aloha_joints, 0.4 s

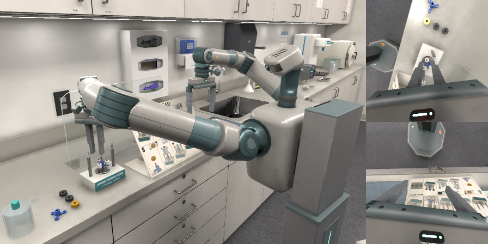R joints 116 6 -79 101 -62 98 -81, 435 79 235, 0 0 -100, 0 100 0, 128. L joints -21 117 22 95 114 -86 -34, 508 564 150, 0 0 -100, 75 66 -1, 27. Torso joints 637. Base. Camera -455 901 615, 73 -59 -34, -63 -78 0
[-0.367, 2.033, 0.378, 1.666, 1.998, -1.506, -0.601, 0.21, 2.017, 0.111, -1.373, 1.761, -1.085, 1.710, -1.412, 1.00, 0.637, 0.000, 0.000, 0.000]

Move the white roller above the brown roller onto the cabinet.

[-0.433, 1.989, 0.349, 1.722, 1.935, -1.405, -0.572, 0.21, 2.017, 0.112, -1.373, 1.762, -1.085, 1.710, -1.412, 1.00, 0.637, 0.000, 0.000, 0.000]
